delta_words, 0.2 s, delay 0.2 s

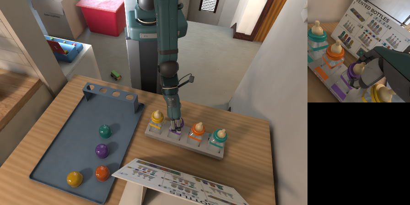R 112 682 409, 23 97 -3, -10 -1 -99, 48, tips 14 16 124, 21 79 126, 4 78 125. Base. Camera 812, 1 80 60, 100 -2 0

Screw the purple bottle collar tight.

R left 2 away 2 tipnear 5 cw 20 tipright 20 open 3t500497500i500502500m500502500 B500500500
